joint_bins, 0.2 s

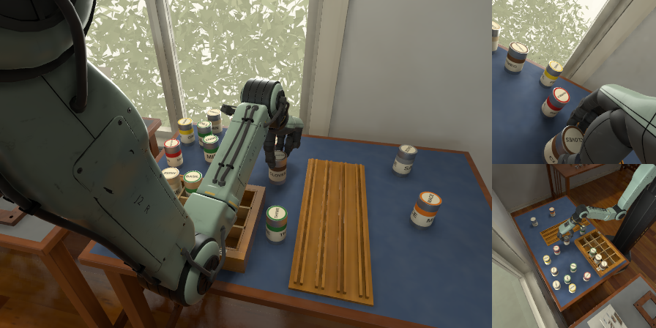R joints -1 9 108 -4 -80 6, 629 11 112, 0 1 -100, 99 -11 0, 42, tips 20 25 148, 31 85 150, 8 86 149, -14 49 72. Torso joints 699. Base. Camera -22 -220 622, 71 35 -61, 43 -90 -3

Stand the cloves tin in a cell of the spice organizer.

117 125 147 120 111 137 61 128 128 128 128 128 128 128 128 128 128 128 127 128 128 128 128
